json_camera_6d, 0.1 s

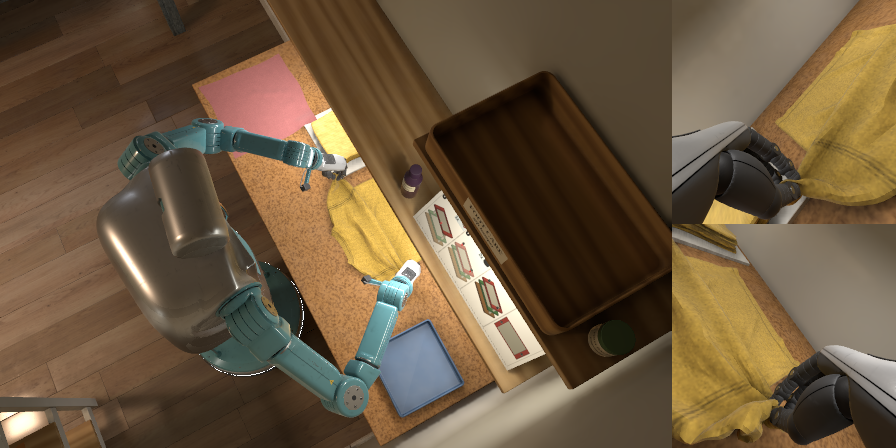R 204 160 1674, 1 30 95, 64 -73 23, 0, tips 15 45 122, 23 56 125, 4 55 124. L -5 -151 1767, 1 31 95, -96 27 -8, 0, tips 17 -44 122, 24 -56 125, 4 -53 124. Base. Camera 1698, -1 -30 -95
{"right": {"position": [0.204, 0.160, 1.674], "rotation": [-0.764, -0.613, 0.200, 0.645, -0.730, 0.228], "gripper": 0.000, "thumb": [0.015, 0.045, 0.122], "index": [0.023, 0.056, 0.125], "middle": [0.004, 0.055, 0.124]}, "left": {"position": [-0.005, -0.151, 1.767], "rotation": [0.286, 0.911, -0.297, -0.958, 0.273, -0.083], "gripper": 0.000, "thumb": [0.017, -0.044, 0.122], "index": [0.024, -0.056, 0.125], "middle": [0.004, -0.053, 0.124]}, "base": [0.000, 0.000, 0.000]}

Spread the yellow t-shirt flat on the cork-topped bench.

{"right": {"position": [0.214, 0.163, 1.687], "rotation": [-0.752, -0.627, 0.205, 0.659, -0.717, 0.225], "gripper": 0.000, "thumb": [0.018, 0.064, 0.113], "index": [0.020, 0.039, 0.117], "middle": [0.004, 0.048, 0.121]}, "left": {"position": [0.003, -0.148, 1.778], "rotation": [0.299, 0.907, -0.295, -0.954, 0.286, -0.086], "gripper": 0.000, "thumb": [0.019, -0.066, 0.112], "index": [0.020, -0.039, 0.117], "middle": [0.004, -0.049, 0.121]}, "base": [0.000, 0.000, 0.000]}
